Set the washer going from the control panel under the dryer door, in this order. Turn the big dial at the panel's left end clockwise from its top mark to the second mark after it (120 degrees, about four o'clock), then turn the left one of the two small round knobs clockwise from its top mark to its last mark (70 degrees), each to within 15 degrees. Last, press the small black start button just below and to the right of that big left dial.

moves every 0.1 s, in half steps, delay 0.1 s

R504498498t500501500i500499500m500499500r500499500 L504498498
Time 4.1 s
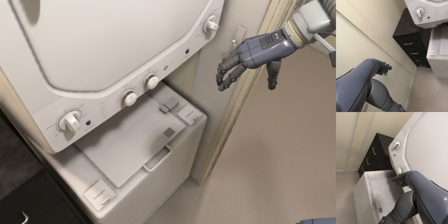C554 R552614351500600500400500497096t515488623i521606624m504606625r487607622l472604602e633612378 L553605265500600500600500504096t515512623i521394624m504394625r487393622l472396602e574586195

R492502493506498502500t500509501i500491501m500491500r500491500l500493504
R473506484514494505500t500511501i500487501m500488500r500488500l500491505
R448512471525490509500t500515501i500486501m500488500r500488500l501491504 L502500496
R428520462533488512500t500513500i500488500m500488500r500488500l501490504e447480489
R415524457539486512500t500502500i500499500m500499500r500493500l500495502e439478486
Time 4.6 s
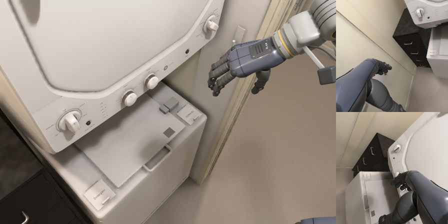C554 R541617347494598517401496490072t515504624i521589626m504592625r488592622l473593607e625609377 L553605265500600500600500504096t515512623i521394624m504394625r487393622l472396602e574586195

R415524455541484514500t500511500i500494500m500496500r500493500l500494502e435482482
R417524453539484514500t500503500i500497500m500496500r500497500e422500477
R417524455539486514500m500495500e418512473
R417526455539486516500t500501500m500499500r500499500l500499500
R417528455539484516500t501514499i500493500m500497500
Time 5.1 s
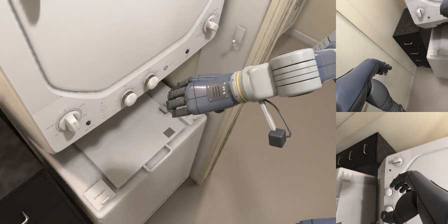C554 R516624336479584549404492473061t515509624i521584626m504587625r488586622l473587610e604607370 L553605265500600500600500504096t515512623i521394624m504394625r487393622l472396602e574586195

R417528457539484514500t500499500i500500499m500498500
R415526459539484514500t500497500i500501500e437496458
R413526461541484516500i500504500
R414528463541484516500
R414528467541484516500
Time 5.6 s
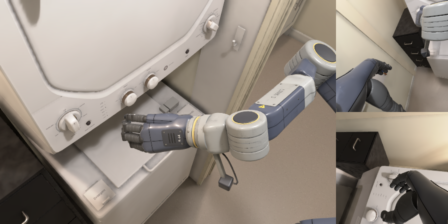C554 R491631327461557572410493457060t515510624i521584625m504585625r488585622l473587609e587608359 L553605265500600500600500504096t515512623i521394624m504394625r487393622l472396602e574586195

R412528473543482515500t500499500e449518451
R417526481543482513500e457518455
R425522489539484514500e463520458
R441516494533488512500e472520466
R460512498523490509500e480514475
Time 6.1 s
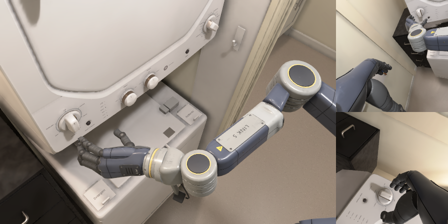C554 R468636323445523581417502444060t515509624i521584625m504585625r488585622l473587609e577612347 L553605265500600500600500504096t515512623i521394624m504394625r487393622l472396602e574586195

R478506501514494505500
R494500500
R502498498
hold
hold
hold
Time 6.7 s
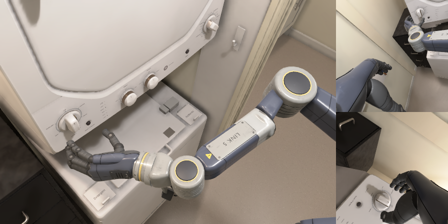C554 R465637323443517580419504442061t515509624i521584625m504585625r488585622l473587609e575613346 L553605265500600500600500504096t515512623i521394624m504394625r487393622l472396602e574586196

hold
R504496498
R506496498
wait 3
R494500504t500505500i500495500m500495500r500495500l500496500
R485500513
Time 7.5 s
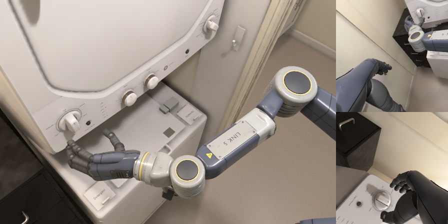C554 R465637323443517580419504442060t515509624i521584625m504585625r488585622l473587609e575613346 L553605265500600500600500504096t515512623i521394624m504394625r487393622l472396602e574586196

R479500517i500495500m500495500r500495500l500496500
R477500519t500504500i500495500m500495500r500495500l500496500
R479500519t500504500i500495500m500495500r500495500l500496500
R481498517t500504500i500495500m500495500r500495500l500496500
R485498515t500504500i500495500m500495500r500495500l500496500
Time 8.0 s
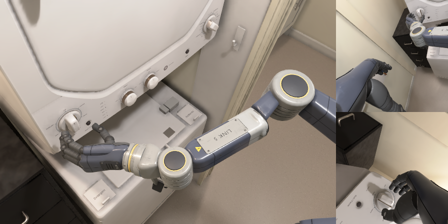C554 R458637329443517580419504442045t515516625i521576625m504576625r488576622l473579609e574615344 L553605265500600500600500504096t515512623i521394624m504394625r487393622l472396602e574586196

R487498513t500504500i500495500m500495500r500495500l500496500
R491496511t500504500i500495500m500495500r500495500l500496500
R492496506t500504500i500495500m500495500r500495500l500496500
R496498504t500505500i500495500m500495500r500495500l500496500
R498498502t500505500i500495500m500495500r500495500l500496500
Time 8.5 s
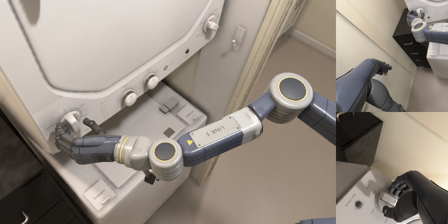C554 R454637332443517580419504442032t515522625i521568626m504568625r488569622l472573609e573615343 L553605265500600500600500504096t515512623i521394624m504394625r487393622l472396602e574586196

Rt500505500i500494500m500495500r500495500l500496500
Rt500505500i500494500m500495500r500495500l500495500
Rt500505500i500494500m500495500r500495500l500495500
Rt499505500i500499500m500499500r500495500l500494500
Rt500507498i500495498m500498499r500494500l500491500
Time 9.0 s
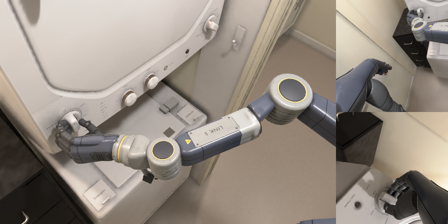C554 R454637332443517580419504441019t515528625i521562626m504562626r488561622l472566610e573615342 L553605265500600500600500504096t515512623i521394624m504394625r487393622l472396602e574586196

Rt502520494i499489496m500495498r500497499
Rt503531487i499482493m500491496r500494498
Rt504534485i499480492m500490496r501493497
R504498500498500502500t504534485i499479492m501489496r501494498l500498500
R504498500494500506500
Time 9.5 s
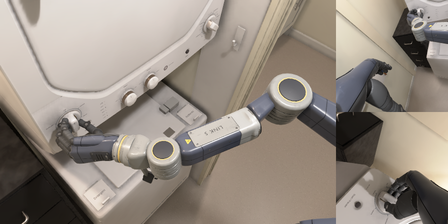C554 R454637333443517580419504441016t516530624i521561625m504561625r487559622l472558609e573616343 L553605265500600500600500504096t515512623i521394624m504394625r487393622l472396602e574586196

R504498500487500513500t503533485
R504498502472500526500
R504498502458502539500e511554511
R504498502445502549500
R506498502435502558500e510586495
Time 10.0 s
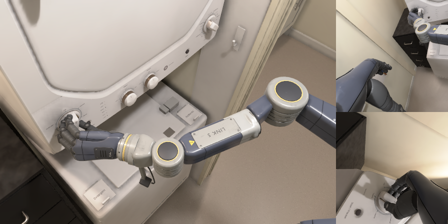C554 R454637333438523575422470445016t516530624i519561626m505561625r487559622l472556610e576627346 L553605265500600500600500504096t515512623i521394624m504394625r487393622l472396602e574586195

R506500502430502564500
R506500502426500567500e498574466
R506502502426500569500
R504504502426502569500
R504504500428502565500t501533485
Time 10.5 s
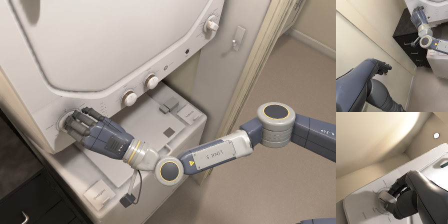C554 R454637333422524557463408489016t517530624i519561626m505561625r488558622l472556610e576645338 L553605265500600500600500504096t515512623i521394624m504394625r487393622l472396602e574586195

R504504500433500558500
R502504498443500552500
R502504498453500543500
R502504496466500528500
R500502496477500517500
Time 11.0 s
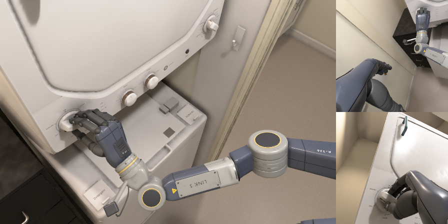C554 R454637333413511547510409540016t516530624i519561626m505561625r488558622l472556610e570647321 L553605265500600500600500504096t515512623i521394624m504394625r487393622l472396602e574586195

R500502496489500509500
hold
R500502496498498498500
hold
hold
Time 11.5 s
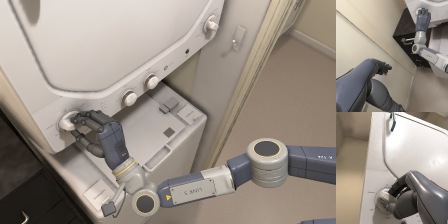C554 R454637334412509547516412546016t516530624i519561626m505561625r488559622l472556610e569646319 L553605265500600500600500504096t515512623i521394624m504394625r487393622l472396602e574586195

R502502494t500525491i501484494m500493497r500496499
R505502490t500509498i501494499m500497499r500499500
R517502479t500499500i500501500m500501500r500501500l500501500
R528502470502500498500t500498500i499502500m500502500r500502500l500503500
R542502465511502491500t500496500i499502499m500502499r500503499l500504500e518520533
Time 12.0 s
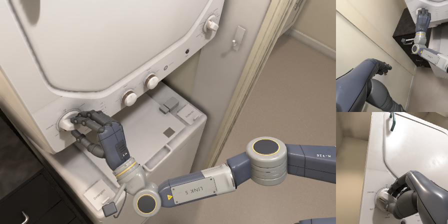C554 R456637332412509547515413546018t516531624i520564627m504563626r487561622l472557610e571649322 L553605266500600500600500504096t515512623i521394624m504394625r487393622l472396602e574586195

R550504471525504484500t500494500i499503499m500503499r500504499l500505500
R550508493535506480500t500490500i500511500m500511500r501509499l500515500
R547514515539508478500t499484500i501517500m500515500r500520500l500521500
R548522537541508477500t499481500i501520500m500520500r500519501l498524500
R551528553541508477500t499486500i501514500r500514501l501515500
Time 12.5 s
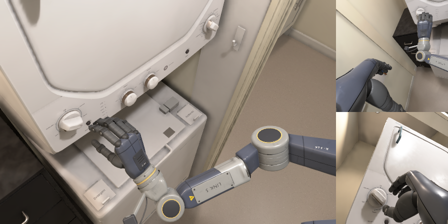C554 R468640331417510554502402520046t515516624i520577626m504576626r487576622l472577610e581655338 L553605265500600500600500504096t515512623i521394624m504394625r487393622l472396602e574586195

R554530561539508480500t500493500r500509500
R552528563535508482500i501502500l502503499e558504565
R550528563533506482500e558496561
R548528563533506480500
R544526559531508482500
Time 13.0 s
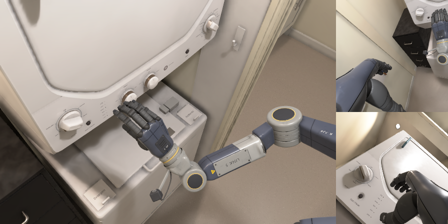C554 R482649349422505563482403486067t515506624i521588626m504587625r487588622l473588610e599656356 L553605265500600500600500504096t515512623i521394624m504394625r487393622l472396602e574586195

R537522550529506484500
R526516534525504486500
R517508521519504489500
R508502507
hold
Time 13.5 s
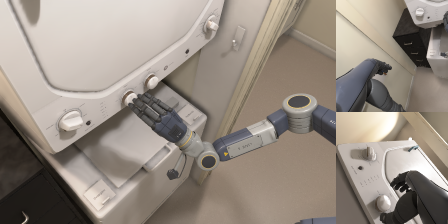C554 R490654360426500567469412465067t515506624i521588626m504587625r487588622l473588610e607655362 L553605265500600500600500504096t515512623i521394624m504394625r487393622l472396602e574586195

hold
hold
R496496506t500504500i500498500m500496500r500496500l499499500
R489496515500502500500t500505500i500497500m500495500l499498500
R485496517t500505500m500495500r500495500l499499499
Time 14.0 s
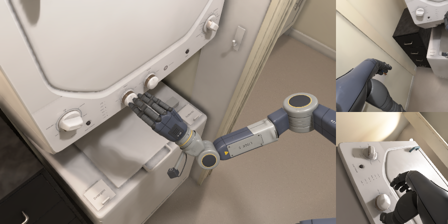C554 R489654361426500567469412466064t515508625i521587626m504585625r487586622l473585610e606654362 L553605265500600500600500504096t515512623i521394624m504394625r487393622l472396602e574586195

R485496515t500504500i500497500m500495500r500495500l499502499
R487496515t500504500i500497500m500495500r500495500l499503498
R489496511t500504500i500496500m500495500r500495500l499503498
R490496507t500504500i500496500m500495500r500495500l499508498
R494496506t500504500i500496500m500495500r500495500
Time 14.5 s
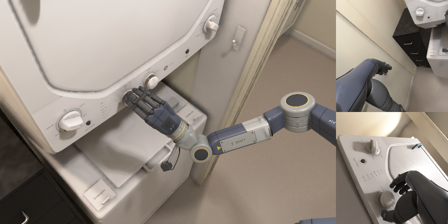C554 R484653366426500568468412466051t515514625i521582626m504577625r487579622l473582611e603653361 L553605265500600500600500504096t515512623i521394624m504394625r487393622l472396602e574586195

R498498504t500504500i500495500m500495500r500494500
R500498500t500504500i500495500m500495500r500494500
Rt500504500i500494500m500495500r500494500
R502498498t500504500i500494500m500495500r500494500
Rt500499500i500493500m499500500r500494500
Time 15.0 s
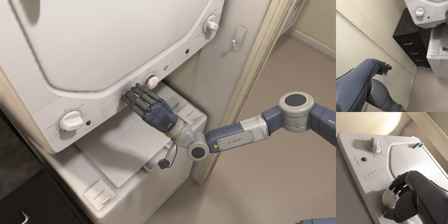C554 R483653367427500568468412466039t515518625i521574626m504571626r487570622l472590609e602652361 L553605265500600500600500504096t515512623i521394624m504394625r487393622l472396602e574586195

Ri500493500r500494500
Rt500508499i500496499m500497499r500498500
Rt501521496i500489497m500493498l501499500
Rt502531491i500484495m501490497
Rt502525493i500486496m500492497
Rt502525493i499484496m501490497r500499500l500498500
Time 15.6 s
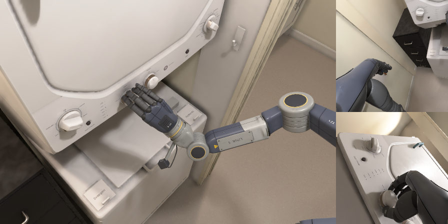C554 R483653367427500568468412466035t516521624i522571626m504570625r487565622l473589609e602652361 L553605265500600500600500504096t515512623i521394624m504394625r487393622l472396602e574586195

Rt501524494
hold
Rl500499500
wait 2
R504498498494500506500l500499500
R504498498483500515500
R502498498468500530500
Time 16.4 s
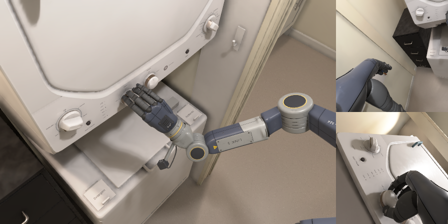C554 R483653367426500568473408471035t515521624i521571626m504570626r487564622l473585609e601654359 L553605265500600500600500504096t515512623i521394624m504394625r487393622l472396602e574586195

R502496498453500545500t503526493l500499500
R504496498441500554500
R504498498435500558500m500490497l500499500
R502498498437502558500t504530491i499482495m500489497l500499500
R502498498441502556500t504533489i499481494m500488496l500498500
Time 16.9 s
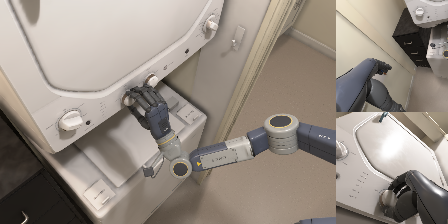C554 R483653367426500568522405524035t515521624i521570626m504570626r487564622l473584609e589660343 L553605265500600500600500504096t515512623i521394624m504394625r487393622l472396602e574586195

R504498498451500545500t504535488i499480494
R504498498462500534500m501487496l500498500
R504496498473500524500t504531490i499481494m501488496
R504496498483500515500t503524494i499484496m501490497
Rl500499500
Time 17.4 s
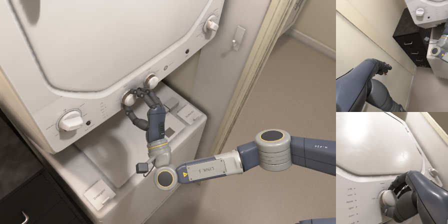C554 R483653367426500568548429551034t515521624i522571626m504570626r487564622l473581609e582660334 L553605265500600500600500504096t515512623i521394624m504394625r487393622l472396602e574586196

Rt503526493
Rt504530491i499482495m500489496l500499500
Rt504533489i499480494m500488496l500498500
Rt505535488m500487496
Rl500498500
R504496496t505534488l500498500
R504494496
hold
Ri498479493l500498500
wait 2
R506496496t502518496i499489498m501494498
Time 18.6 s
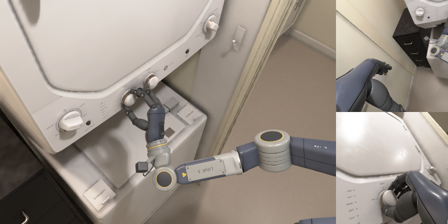C554 R483653367427500568548429552034t515521624i521570626m503570626r487564622l472576609e582660334 L553605265500600500600500504096t515512623i521394624m504394625r487393622l472396602e574586195

R509496491t501500500i501500500m501500500l500501500
R521496481t500499500i501502500m500502500r500502500l500503500
R532496470502500500500t500498500i500503500m500503500r500503500l500504500e515510513
R532498464511500489500t500497500i500504500m499503500r500505500l500505500
R524498464525500476500t500494500i500507500m500507500r500510500l500508500
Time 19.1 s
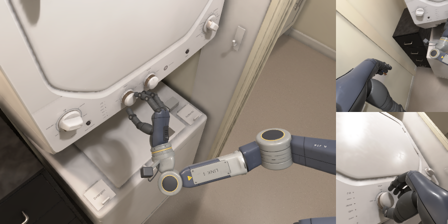C554 R487653362426500568545426549040t515519625i522574626m503573626r487567622l472580609e586662337 L553605265500600500600500504096t515512623i521394624m504394625r487393622l472396602e574586195

R508498465532500470500t500493500i500507500m501508500r500511500
R494498466536500468500t500496500i499505500r500511500l500502500
R482498461536500468500l501497500
R473498458536500468500
R463496452536500468500
